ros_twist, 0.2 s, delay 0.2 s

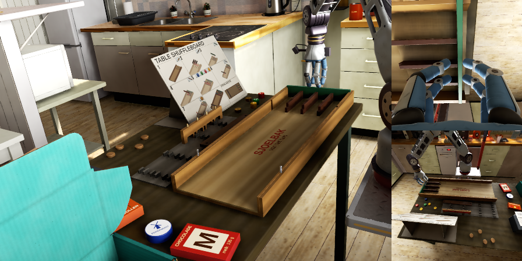R 677 -443 87, 0 0 -100, -2 -100 0, 22, tips 19 -19 146, 18 20 147, -18 19 147, -18 -19 147. Base. Camera 227 961 543, 55 -74 -39, -82 -55 -12

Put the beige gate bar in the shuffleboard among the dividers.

twist: {linear: {x: 0.154, y: 0.223, z: 0.015}, angular: {x: 0.00, y: 0.00, z: 0.00}}
gripper: {position: 0.022}
thumb: {thumb_x: 0.000, thumb_y: 0.000, thumb_z: 0.000}
index: {index_x: 0.000, index_y: 0.000, index_z: 0.000}
middle: {middle_x: 0.000, middle_y: 0.000, middle_z: 0.000}
ring: {ring_x: 0.000, ring_y: 0.000, ring_z: 0.000}
cmd_vel: {linear: {x: 0.000, y: 0.000}, angular: {z: 0.00}}
